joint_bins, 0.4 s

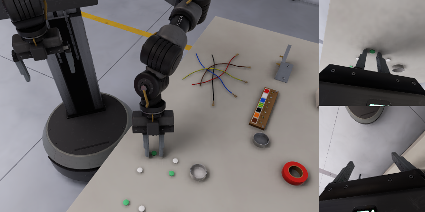R joints 118 1 -107 102 -67 24 -168, 457 -5 185, 0 0 -100, 0 100 0, 110. L joints 78 31 -85 77 -64 -21 114, 684 227 17, 41 -11 -91, 26 97 0, 28. Torso joints 727. Camera 1111 126 716, -63 18 -75, 28 96 -1

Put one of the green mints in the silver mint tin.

128 128 128 128 128 128 128 255 128 128 128 128 128 128 128 29 128
